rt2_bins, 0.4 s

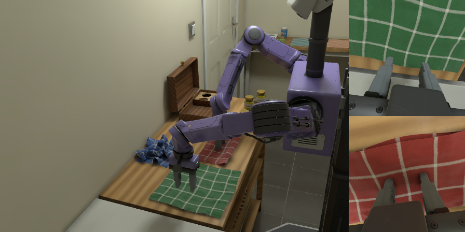R 409 -9 815, 0 0 -100, -4 -100 0, 45. L 429 393 882, 0 0 -100, -100 5 0, 46. Base. Camera 63 1287 1642, 36 -82 -45, -93 -37 -7

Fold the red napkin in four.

0 128 128 125 128 128 128 150 128 128 128 128 128 128 131 128 128 128
